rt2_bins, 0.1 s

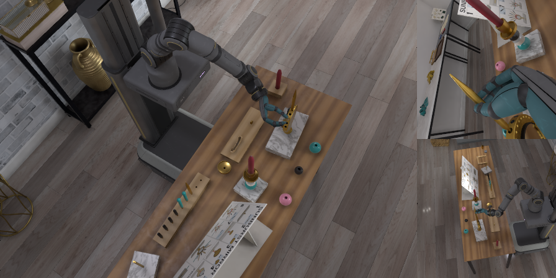R 624 14 986, 99 11 1, 9 -80 -60, 9, tips 12 30 105, 18 51 106, 3 51 105. Base. Camera 851 -629 2103, -33 34 -88, 83 55 -10

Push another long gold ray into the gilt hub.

0 128 128 128 128 128 128 255 128 128 128 128 128 128 128 128 128 128 128 128
